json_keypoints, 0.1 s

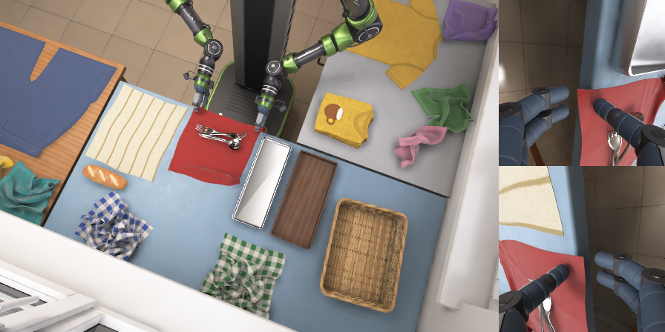R 334 -114 2, 61 0 -79, -79 0 -61, 28, tips 0 -22 145, 12 23 146, -12 23 146. L 327 152 3, 62 0 -79, 79 0 62, 26, tips 0 21 144, 12 -22 146, -12 -21 146. Base. Camera 784 273 1268, -22 -7 -97, -36 93 1
{"right": {"points": [260.7, -114.5, 97.2, 353.0, -114.3, 16.9, 315.0, -114.1, -12.4], "thumb": [0.0, -22.2, 144.8], "index": [11.5, 22.5, 146.1], "middle": [-11.5, 23.3, 146.3]}, "left": {"points": [252.7, 151.3, 97.1, 344.6, 151.6, 16.6, 308.6, 151.5, -11.6], "thumb": [0.0, 21.1, 144.2], "index": [11.5, -22.4, 145.9], "middle": [-11.5, -21.1, 145.9]}, "base": [0.0, 0.0, 0.000]}

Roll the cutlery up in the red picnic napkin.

{"right": {"points": [259.9, -114.8, 94.0, 353.7, -114.5, 14.9, 312.7, -114.4, -16.8], "thumb": [0.0, -25.6, 145.6], "index": [11.5, 24.0, 147.0], "middle": [-11.5, 23.7, 147.1]}, "left": {"points": [252.8, 151.3, 92.9, 347.1, 151.7, 14.3, 306.4, 151.6, -17.6], "thumb": [0.0, 24.7, 145.8], "index": [11.5, -24.4, 146.8], "middle": [-11.5, -24.4, 146.8]}}
